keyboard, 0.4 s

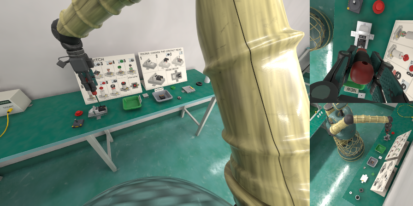R -339 287 477, 0 100 0, -27 0 96, 31. Head -6 41. Camera 497, 0 66 75, 100 0 0

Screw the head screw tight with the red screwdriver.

> s1 e29 x31
